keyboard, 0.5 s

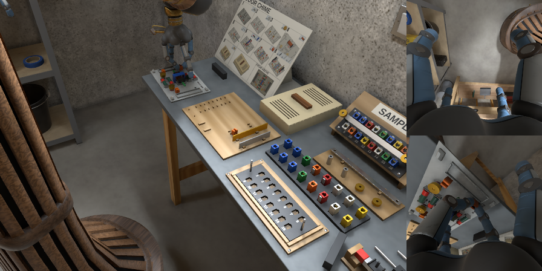R -101 761 1319, 7 99 -13, 91 -1 42, 7, tips 0 -13 178, 118 0 176, 0 13 178, -118 0 176. L -839 511 1305, 0 100 0, 98 0 -21, 195, tips 0 110 179, 110 0 179, 0 -110 179, -110 0 179. Base. Camera 788, 0 66 75, 100 0 0

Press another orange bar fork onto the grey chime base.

R> f13 x7 thumb 0 1 -1 index -2 0 1 middle -1 -4 -4 ring 2 0 1
